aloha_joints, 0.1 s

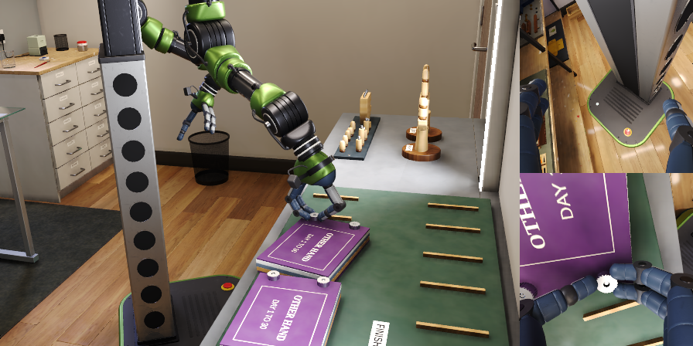R joints 72 0 78 23 -44 143, 242 -616 49, -1 2 -100, -68 73 2, 13, tips 0 -17 129, 12 12 130, -12 13 131. L joints -1 -31 92 0 -101 -73, 79 134 35, -36 -61 -70, -58 74 -35, 126, tips 0 75 145, 12 -74 147, -12 -74 147. Torso joints 836. Base. Camera -107 -1707 612, 20 91 -37, 97 -23 -4
[-0.012, -0.538, 1.598, 0.005, -1.764, -1.278, 1.00, 0.000, 0.075, 0.145, 0.012, -0.074, 0.147, -0.012, -0.074, 0.147, 1.252, 0.003, 1.354, 0.400, -0.766, 2.502, 0.10, 0.000, -0.017, 0.129, 0.012, 0.012, 0.130, -0.012, 0.013, 0.131, 0.836, 0.000, 0.000, 0.000]

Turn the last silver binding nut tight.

[-0.011, -0.539, 1.598, 0.005, -1.763, -1.279, 1.00, 0.000, 0.075, 0.145, 0.012, -0.074, 0.147, -0.012, -0.074, 0.147, 1.209, -0.015, 1.378, 0.158, -0.674, 2.907, 0.00, 0.000, -0.013, 0.127, 0.012, 0.009, 0.129, -0.012, 0.006, 0.127, 0.836, 0.000, 0.000, 0.000]
